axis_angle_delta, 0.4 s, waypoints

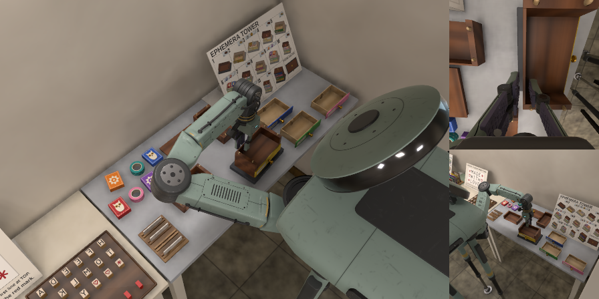R 565 -164 901, -1 1 -100, -100 -7 1, 16. Base. Camera 56 503 2005, 39 -44 -81, -74 -67 0

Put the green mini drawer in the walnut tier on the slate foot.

position: -1.7 -3.9 3.8; rotation: -0.08 -0.06 -0.99 1.2; gripper: 2.3
base: 0.0 0.0 0.0
